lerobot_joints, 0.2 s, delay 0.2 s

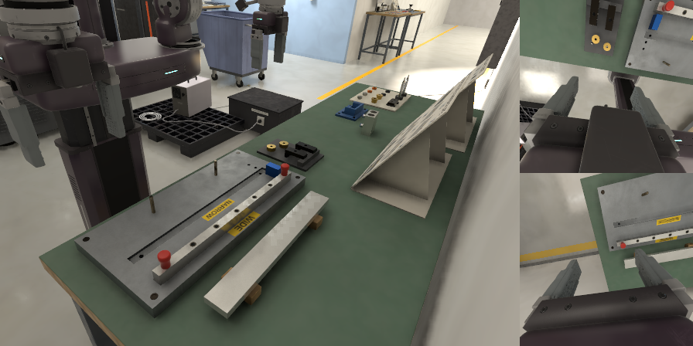R joints 16 23 -3 117 0 42 -16, 405 -288 266, 0 0 -100, 0 100 0, 94. L joints 25 1 13 132 0 34 -24, 291 294 256, 0 0 -100, 0 -100 0, 94. Torso joints 865. Base. Camera 799 -440 453, -48 69 -54, 80 60 5
{"right_j1.pos": 16.0, "right_j2.pos": 23.2, "right_j3.pos": -3.2, "right_j4.pos": 117.5, "right_j5.pos": 0.1, "right_j6.pos": 42.5, "right_j7.pos": -16.1, "right_grip.pos": 100, "left_j1.pos": 24.5, "left_j2.pos": 1.0, "left_j3.pos": 13.2, "left_j4.pos": 132.4, "left_j5.pos": -0.1, "left_j6.pos": 33.5, "left_j7.pos": -24.5, "left_grip.pos": 100, "t1.pos": 865.4, "forward.pos": 0.0, "left.pos": 0.0, "turn_left.pos": 0.0}

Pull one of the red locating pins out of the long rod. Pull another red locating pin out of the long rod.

{"right_j1.pos": 15.9, "right_j2.pos": 22.8, "right_j3.pos": -3.6, "right_j4.pos": 117.4, "right_j5.pos": 0.1, "right_j6.pos": 43.4, "right_j7.pos": -16.1, "right_grip.pos": 100, "left_j1.pos": 24.5, "left_j2.pos": 0.3, "left_j3.pos": 13.0, "left_j4.pos": 132.0, "left_j5.pos": -0.1, "left_j6.pos": 34.7, "left_j7.pos": -24.4, "left_grip.pos": 100, "t1.pos": 821.3, "forward.pos": 0.1, "left.pos": 0.1, "turn_left.pos": 0.0}
